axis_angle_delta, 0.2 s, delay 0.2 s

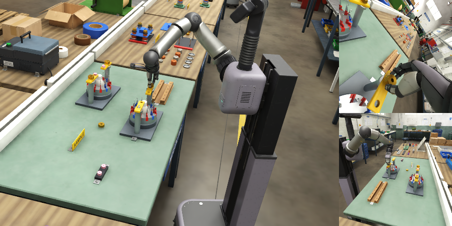R 441 -179 173, 0 0 -100, -32 -95 1, 22, tips 13 22 104, 21 56 105, 5 56 104, -8 36 47. Base. Camera 602 1470 1000, -14 -85 -51, -99 10 11

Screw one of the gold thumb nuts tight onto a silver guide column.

position: 0.1 -0.1 0.0; rotation: 0.08 -0.10 -0.99 5.3; gripper: 0.7; thumb: 0.4 1.8 -0.6; index: -0.3 -1.1 -0.3; middle: 0.0 -0.7 -0.3; ring: 0.0 0.0 0.0
base: 0.0 0.0 0.0
